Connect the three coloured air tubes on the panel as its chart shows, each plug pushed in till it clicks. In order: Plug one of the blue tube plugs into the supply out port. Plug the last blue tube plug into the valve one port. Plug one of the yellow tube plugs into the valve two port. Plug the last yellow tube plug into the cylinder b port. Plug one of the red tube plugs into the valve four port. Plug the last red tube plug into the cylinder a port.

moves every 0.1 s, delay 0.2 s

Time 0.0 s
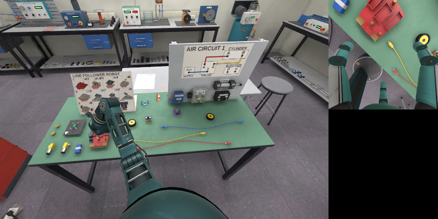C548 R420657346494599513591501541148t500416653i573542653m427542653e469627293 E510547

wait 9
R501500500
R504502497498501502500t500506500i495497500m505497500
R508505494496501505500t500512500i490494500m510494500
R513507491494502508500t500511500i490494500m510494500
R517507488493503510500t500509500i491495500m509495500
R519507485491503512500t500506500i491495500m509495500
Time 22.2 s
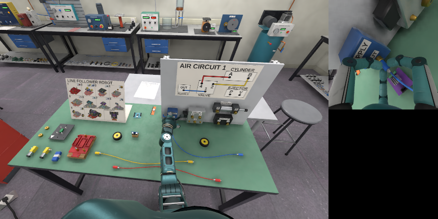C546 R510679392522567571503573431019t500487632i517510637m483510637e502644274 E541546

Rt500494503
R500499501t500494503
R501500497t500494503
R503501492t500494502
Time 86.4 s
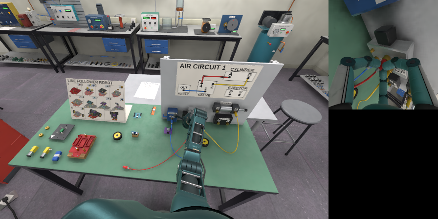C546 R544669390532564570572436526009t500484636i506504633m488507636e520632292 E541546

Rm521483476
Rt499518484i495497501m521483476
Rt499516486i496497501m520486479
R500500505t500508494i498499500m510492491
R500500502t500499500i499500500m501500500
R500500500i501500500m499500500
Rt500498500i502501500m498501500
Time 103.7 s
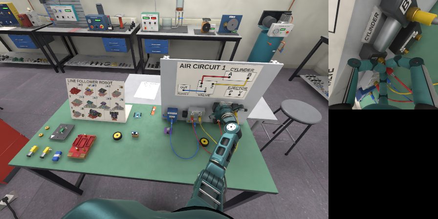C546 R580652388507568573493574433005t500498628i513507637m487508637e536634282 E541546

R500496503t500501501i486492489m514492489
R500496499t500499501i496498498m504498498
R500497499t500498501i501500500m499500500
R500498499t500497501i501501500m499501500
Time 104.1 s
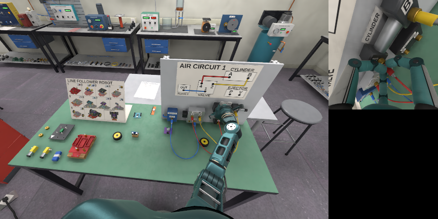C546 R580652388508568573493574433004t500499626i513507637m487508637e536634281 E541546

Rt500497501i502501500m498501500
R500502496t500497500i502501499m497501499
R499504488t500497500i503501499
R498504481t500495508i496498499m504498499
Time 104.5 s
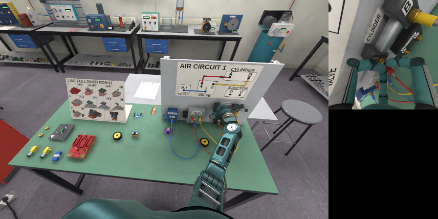C546 R580651388508567574493574434008t500496628i514508638m486508637e536634280 E541546

R498503484t500496509
R499501492t500498507
R500502498t500496502i495497500m504498500
Ri496497500m504498500
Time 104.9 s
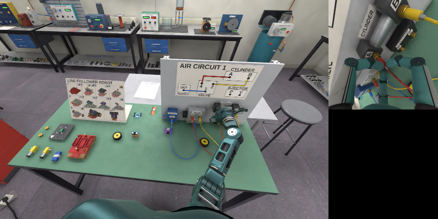C546 R580652382508567574493575434010t500491634i513507637m487508636e534637276 E541546

R500502501i495497500m500500501
Rt500503499i497498498m503498498
Rt500505498i496498496m504497496
hold
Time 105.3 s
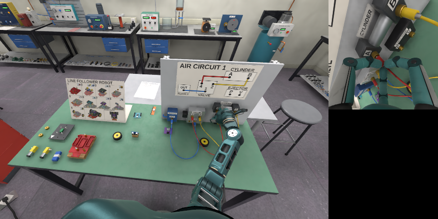C546 R580652381508567574493574434008t500487636i510506637m489507637e534638276 E541546

hold
R500500504m505497496
R500499505t500504498i495497496m506497496
R500498507m507496495
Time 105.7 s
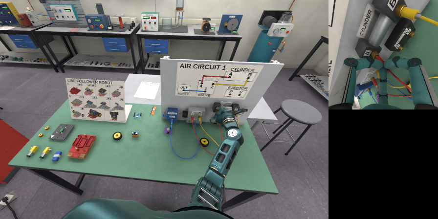C546 R580652381508567574493574434007t500489635i509505636m488507637e534638276 E541546

R500497509
R501498510t500504498i493496495m508495494
R501499509
R500500508
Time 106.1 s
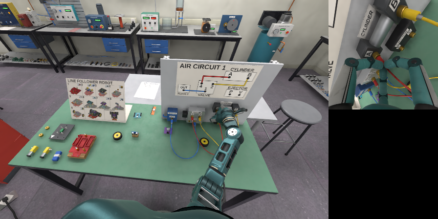C546 R580652383508567574493574433006t500491634i510506636m488507636e534637277 E541546

R500500509
Ri492496494m510495494
hold
hold
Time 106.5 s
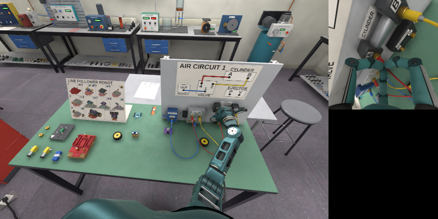C546 R580652384508567574493574433006t500491634i510506636m488507636e535637278 E541546

R500499505t500502499i496498497m505498497
R500499501t500500501i499500500m501500500
R500500500t500499500i501500500m499500500
R500500500t500498500i502501500m498501500
R500499499t500497500i503501500m497501500
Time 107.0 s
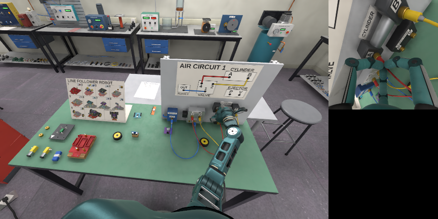C546 R580651383508567574493574433006t500491634i510506636m488507636e534637277 E541546

R500499497t500496500i503502500m497502500
R500498495t500490501i508504500m493504500
R499497493t500487502i510506500m491505500
R499493487t500489502i508505501m494504501
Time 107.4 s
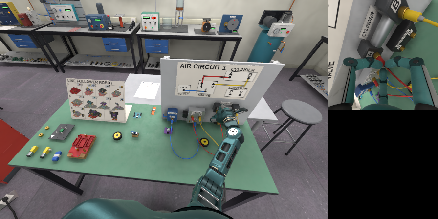C546 R580651382508567574493574434012t500488634i512507636m486508636e534637276 E541546

R499489481
R498481474502500499500
R497474470504500498500
R497470468503499499500
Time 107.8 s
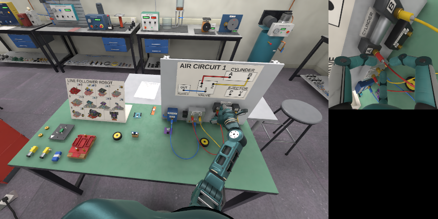C546 R579649376508567574493574434033t500475636i521512636m478513637e533639272 E541546

R497469469
R497468470498499501500
R497468471497500502500
R498470474
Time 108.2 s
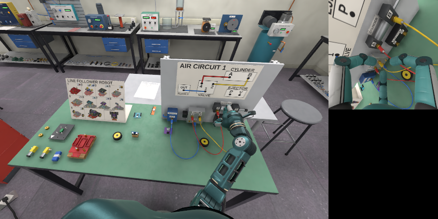C546 R578637364509564577495577436034t500475637i522513637m478513637e531643266 E541546

R498475478498500501500
R498481484
R499486489499500500500
R500493495
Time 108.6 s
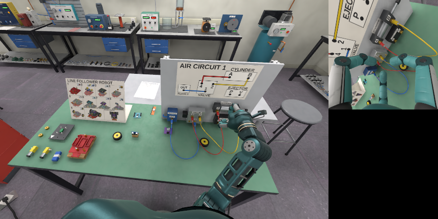C546 R577625353508566575494575434034t500475637i522513637m478513637e534643264 E541546

hold
R500500500
hold
hold
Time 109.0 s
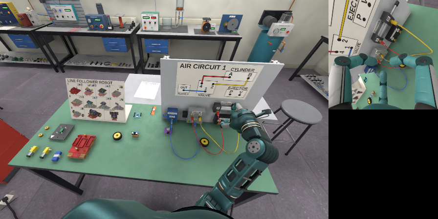C546 R577621350508567574493574434034t500475637i522513637m478513637e535642264 E541546

hold
hold
hold
hold
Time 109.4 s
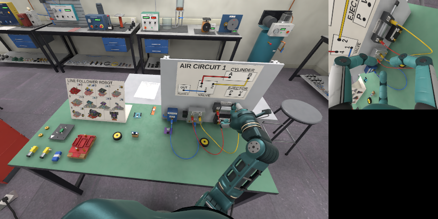C546 R577621350508567574494574434034t500475637i522513637m478513637e535642264 E541546

hold
hold
hold
hold
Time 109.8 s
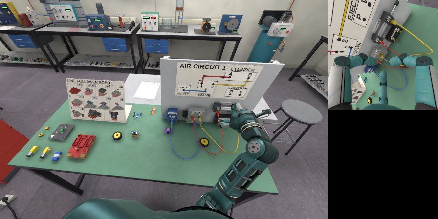C546 R577621350508567574494574434034t500475637i522513637m478513637e535642264 E541546

done
